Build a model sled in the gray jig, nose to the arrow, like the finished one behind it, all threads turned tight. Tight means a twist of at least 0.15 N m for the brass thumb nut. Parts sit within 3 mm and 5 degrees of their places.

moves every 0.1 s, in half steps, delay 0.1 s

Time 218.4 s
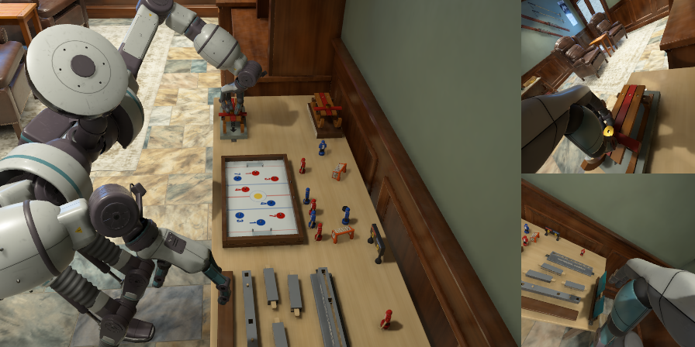C539 R467691386501600500599499483119t521486652i530630654m506630655e337651339 L473755676500600500580500440020t521466654i534426655m509425655e403636661

L500500500t501488497i499503498m500503498
Lt502479494i499507497m499507496
Lt503474492i498511496m499510495
hold
Li498511496m500511495
hold
Lt502477492
hold
L500500500500502500500
L500500500500514500500
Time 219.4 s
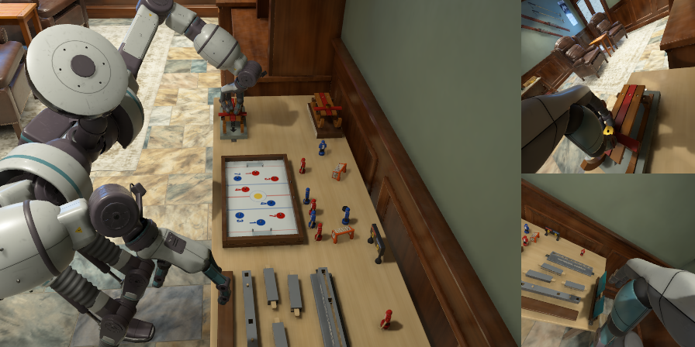C539 R467691386501600500599499483119t521486652i530630654m506630655e337651339 L473756676500600500580500440015t522461653i534426654m509425654e403636661

L498500500500528500500
L498500500500538500500
L498500500500544500500
L500500500500546500500
L498502500500546500500
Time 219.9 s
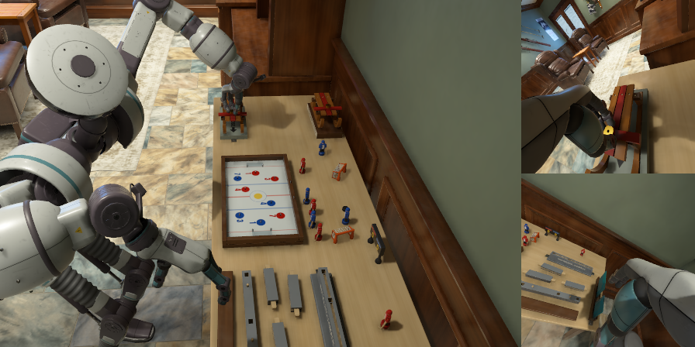C539 R467691386501600500599499483119t521486652i530630654m506630655e337651339 L473756676499600500561500421015t522461653i534426654m509426654e401631659

L498500500500542498500
L498500500500534498500e475486496
L500502500500520500500t499477493
L500500502
hold
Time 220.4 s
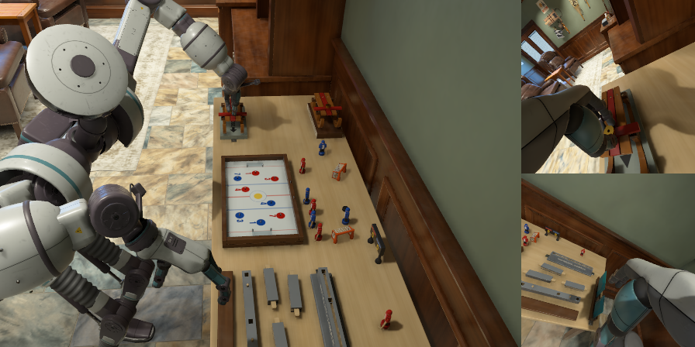C539 R467691386501600500599499483119t521486652i530630654m506630655e337651339 L473756676500600500532500405015t523462653i534426654m509426654e396626657

hold
L500502500500512500500
L498502500500528500500
L498502500500536500500
L498502502500540500500
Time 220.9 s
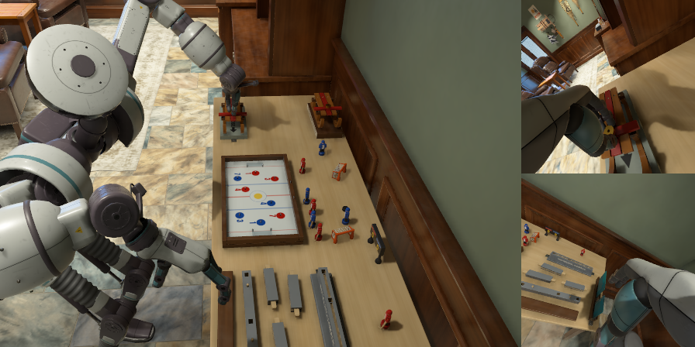C539 R467691386501600500599499483119t521486652i530630654m506630655e337651339 L473756676499600500519500402015t523462653i534426654m509427654e393624656

L500502502500538500500
L500502500498530498500t499477492m500508497
L500502500498518498500
L500502502500506500500
hold
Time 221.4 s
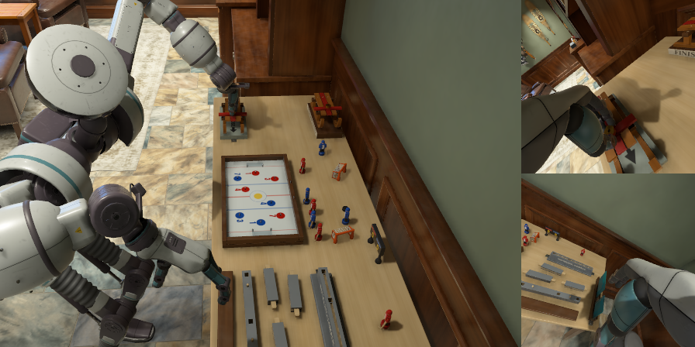C539 R467691386501600500599499483119t521486652i530630654m506630655e337651339 L473756676500600500493500400015t522461653i534425654m509428653e389621654

hold
L500502502500514500500
L500502502500528500500
L500502502500536500500
L500502502498540500500
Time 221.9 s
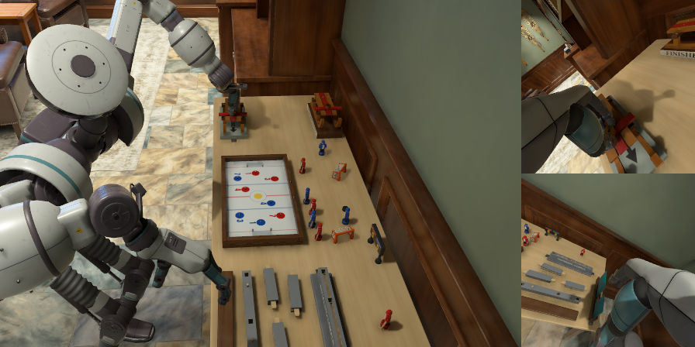C539 R467691385501600500599499483119t521486652i530630654m506630655e337651339 L473756676499600500480500402015t522462653i534425654m509428653e387619653

L500502502498538500500
L500502502500532498500
L502504500500520498500t498476492i498514496m499505498
L502504500
hold
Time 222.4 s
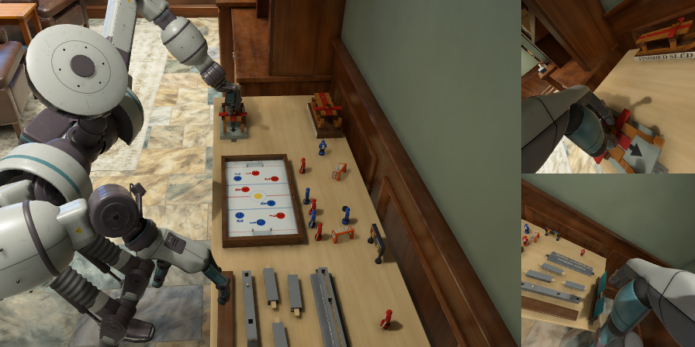C539 R467691386501600500599499483119t521486652i530630654m506630655e337651339 L473756676500600501456500410015t524462653i534423655m509429653e383617652

hold
L504500499498488500500t498488497i499508498m500502499
L504496499498476500500t500501500i500500499m501500500
L504494499500470500500i500499500m500499500
L502494500500464500500t501501500i500498500
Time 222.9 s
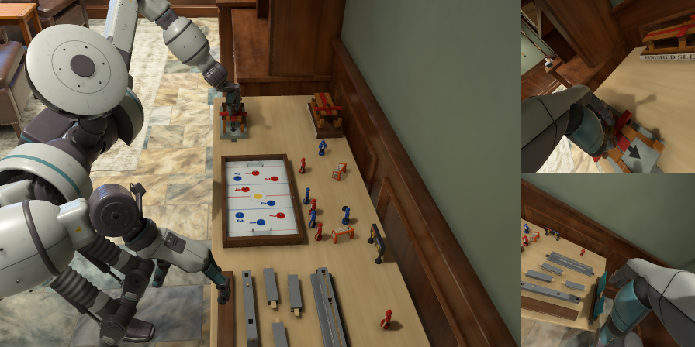C539 R467691386501600500599499483119t521486652i530630654m506630655e337651339 L473755676500600500467500406017t523463653i534423655m509428654e384617652

L500496500500454500500m500500499
L500496500500442502500t500501500i500498500m500499500
L500500500500428502500t500504500i500495500m500495500
L500504500500420502500t499507500i500494500m500490501
L500506500500426502500t499505500m500490501
